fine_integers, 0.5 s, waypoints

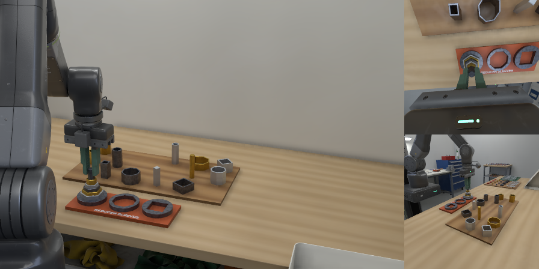R 490 90 893, 0 0 -100, 0 -100 0, 14. Base. Camera -599 -496 1476, 90 25 -37, 28 -96 3
48986,9043,89290,-31403,-35,-49,1424,0,0,0

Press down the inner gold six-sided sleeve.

48882,9058,86824,-31403,-25,-15,747,-2,-4,-1
